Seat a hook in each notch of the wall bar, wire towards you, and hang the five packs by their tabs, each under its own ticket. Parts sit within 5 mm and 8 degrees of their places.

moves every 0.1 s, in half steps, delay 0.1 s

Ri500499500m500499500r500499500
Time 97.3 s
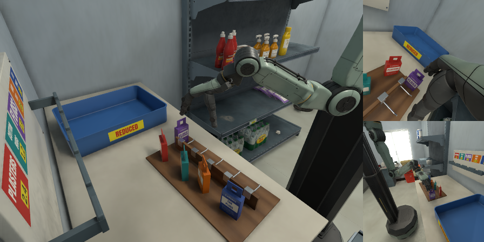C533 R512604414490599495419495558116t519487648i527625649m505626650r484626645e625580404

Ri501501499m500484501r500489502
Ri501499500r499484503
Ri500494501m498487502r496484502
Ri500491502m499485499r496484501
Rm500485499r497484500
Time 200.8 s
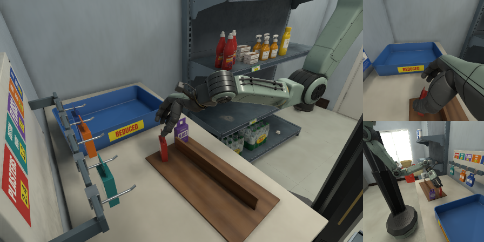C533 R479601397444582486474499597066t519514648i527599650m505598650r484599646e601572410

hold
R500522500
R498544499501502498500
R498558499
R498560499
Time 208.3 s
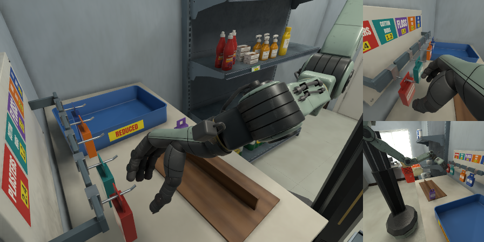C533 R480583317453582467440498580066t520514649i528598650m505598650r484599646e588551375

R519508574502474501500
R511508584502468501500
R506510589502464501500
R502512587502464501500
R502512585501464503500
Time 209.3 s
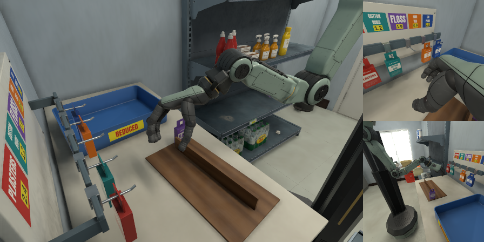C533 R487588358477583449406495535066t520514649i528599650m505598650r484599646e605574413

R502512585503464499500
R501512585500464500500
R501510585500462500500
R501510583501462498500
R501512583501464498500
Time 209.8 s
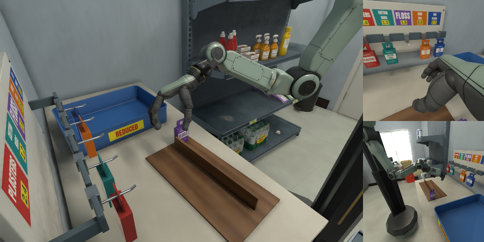C533 R489591384498583444400495497066t520514649i528599650m505598650r484599646e602574425

R501512583501464498500
R501510583501462496500
R501510583501462496500
R501512583499464496500
R502516581499464496500
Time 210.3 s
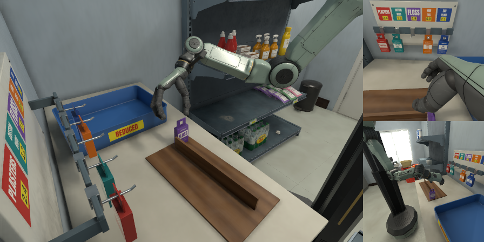C533 R490594407519583447408497462066t520514649i528599650m505598650r484599646e588567436

R502520575501464496500
R505532546501472498500
R510544514501482498500
R509534499503490499500
R503512497
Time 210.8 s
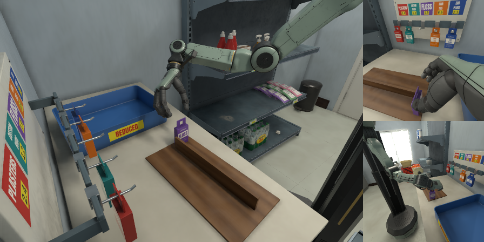C533 R492602422536581454422499438066t520514649i528599650m505598650r484599646e575557446

hold
R500500500500500500500
hold
hold
R501516496
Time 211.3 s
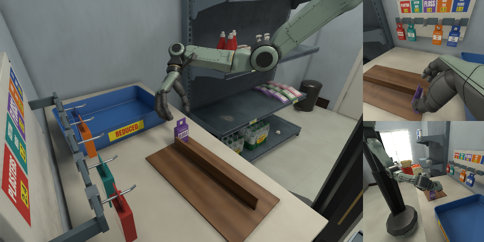C533 R493604422537582455423500436066t520514649i528599650m505598650r484599646e574557445

R504536493
R510550489
R511556487
R510552489
R507538492502500501500
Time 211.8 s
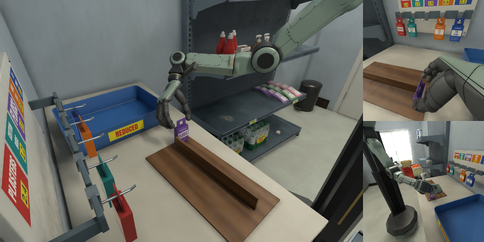C533 R494612420537581455423500436066t520514649i528599650m505598650r484599646e575558444

R504520495
hold
hold
Ri500499500m500499500r500499500
Rt500504500i500496500m500495500r500495500
Rt500505500i500495500
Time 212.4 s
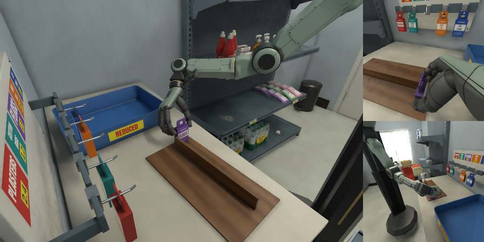C533 R495619419537582456423500436066t520514649i528598650m505598650r484599646e576558444

Ri500495500m500495500r500495500
Rt500504500i500494500m500495500r500495500
Rt500499500i500494500m500495500r500494500
Rt500500499i500499500m500499500r500495500
Rt500505499i500499499
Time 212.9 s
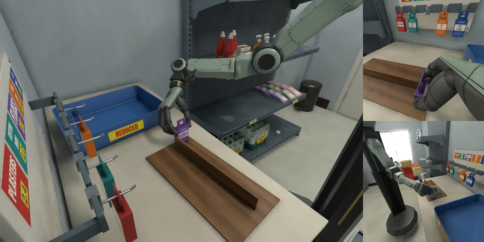C533 R495619419537582456423500436056t520517649i528591650m505592650r484590646e576558444

Rt500511499i500498499m500500499
Rt500512499i499495499m500498499
R500498500
R500478500t501510499i500493499m500495499r500498500
R502452501
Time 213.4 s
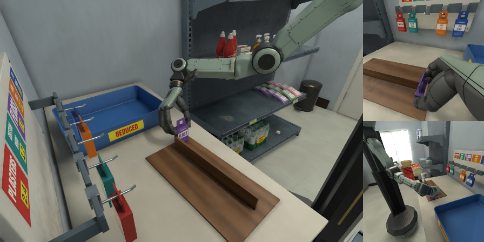C533 R495619419537582456423500436054t519520649i527592650m505593650r484588646e576558444

R502424501
R503404499
R500394500
R498394499
R494408492498506499500
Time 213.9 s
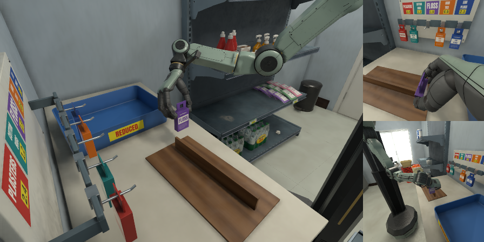C533 R495598419536582456423500436054t520519649i528591650m505592650r484586646e578560443

R488428479498516499500
R484458467500524500500
R478484459499532502500
R476498454499536504500
R476502454499536504500
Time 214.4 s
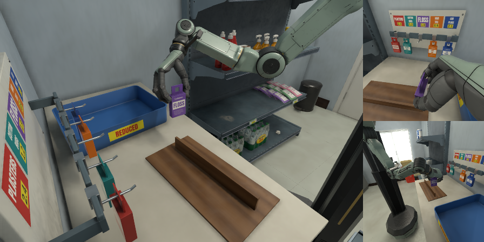C533 R492581414529583452415500448054t520519649i528591650m505592650r484586646e580562440

R478502454499536502500
R478500454499536502500
R476500454501538504500
R476500454501538503500
R476500452499536502500
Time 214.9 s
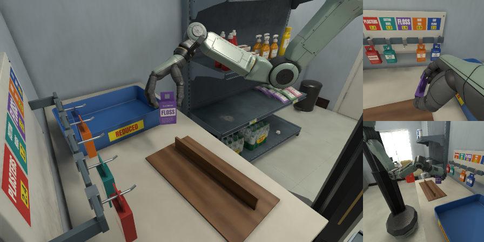C533 R484581401509583445402498480054t520519649i528591650m505592650r484586646e589568431

R476500452499536502500
R476502454499536502500
R476500454499536502500
R476500452499538502500
R474500451500538500500
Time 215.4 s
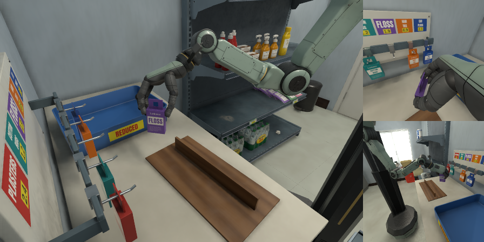C533 R477582388488583445401496515054t520519649i528591650m505592650r484586646e593570422

R474502451498536499500
R474500451498536499500
R476500452498536499500
R476500452498538499500
R474500451498538499500
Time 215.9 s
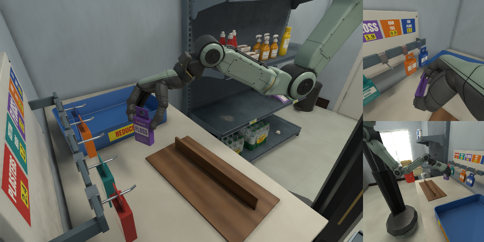C533 R468582373469582452414497551054t520519649i528591650m505592650r484586646e591568412

R473502449498536499500
R471504450499536497500
R470506452499534497500
R464504456498526499500
R459504465498518499500
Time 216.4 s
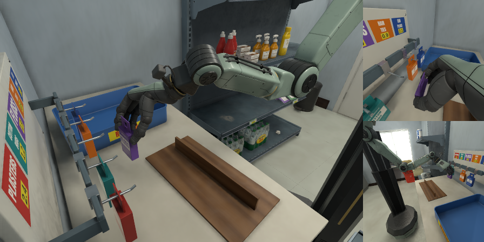C533 R460582360455582464437499578054t520519649i528591650m505592650r484586646e582559397

R471500480
R489498494500502500500
hold
hold
hold
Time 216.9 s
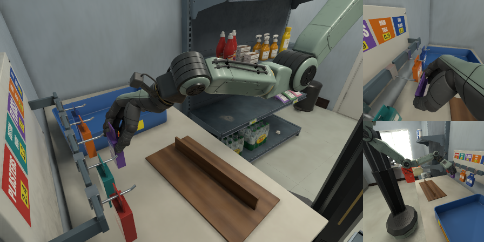C533 R453583355452582468444500583054t520519649i528591650m505592650r484586646e575552392

hold
R486502491501500498500
R472500482
R467500478503500499500
R469504479
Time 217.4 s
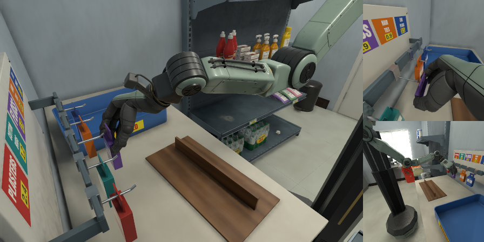C533 R450583353453582468444500583054t520519649i528591650m505592650r484586646e572548390

R469502479500500500500
R471502480
R480504485
R490508492
hold
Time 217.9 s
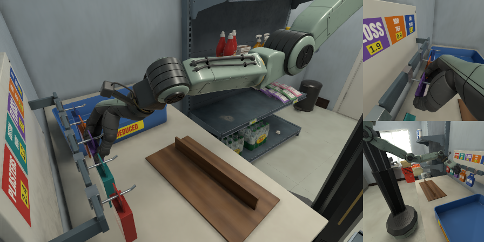C533 R443584347453583468444500583054t520519649i528591650m505592650r484586646e564537385

hold
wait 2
Rt500508499i499495499m501497499
Rt500503500i500498500m500499500
Rt500499500i500501500m500501500
Rr500501500
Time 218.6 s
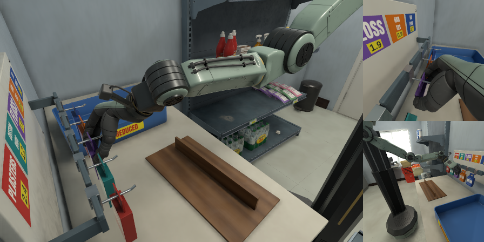C533 R442585347453583468444500583055t520519649i527592650m505592650r484586646e564536385

Rt500499500i500501500m500501500r500502500
Ri500501500m500501500
Rt500497500i500503500m500503500r500504500
Rt500495500i500505500m500505500r500507500
Rt500496500r500509500
Rt500498500r500509500
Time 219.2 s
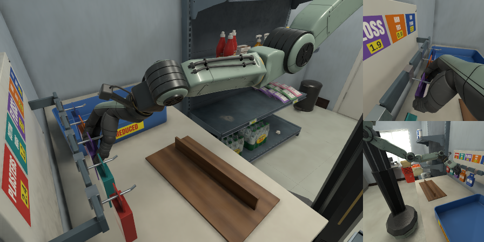C533 R442585347453583468444500583064t519514649i528597650m505597650r484592646e564536385

R503500503
R519500513t500501500
R538498526
R550494534
R555492538
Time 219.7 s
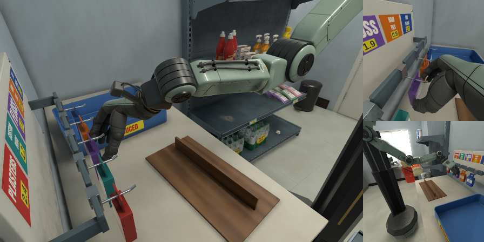C533 R448585351453583468444500583066t519514649i528598650m505598650r484599646e568543387

R558488541
R560480542
R564470543
R567456546
R569444547
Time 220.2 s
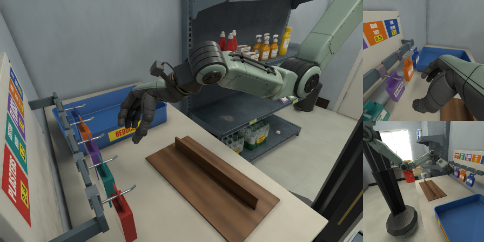C533 R464579362453582468444500583065t519514649i528598650m505598650r484599646e582559396

R562446542
R548458533
R529474520
hold
hold
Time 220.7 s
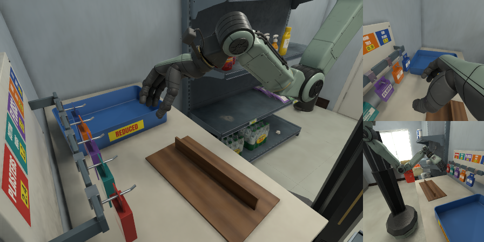C533 R478568371453582468444500583065t519514649i528598650m505598650r484599646e590566401

hold
hold
hold
hold
hold
hold
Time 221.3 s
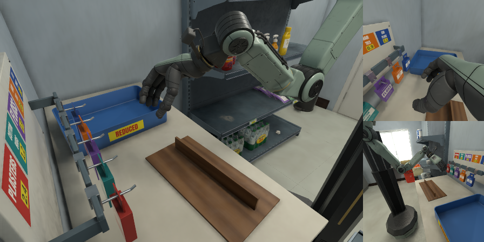C533 R477568371453583468444500583065t519514649i528598650m505598650r484599646e590566401

hold
hold
hold
hold
hold
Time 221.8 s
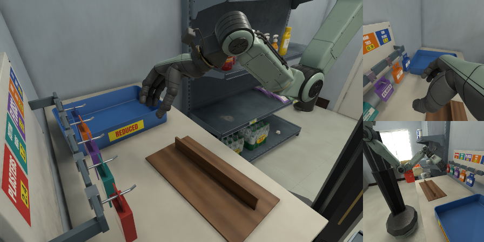C533 R477568371453583468444500583065t519514649i528598650m505598650r484599646e590566401

done
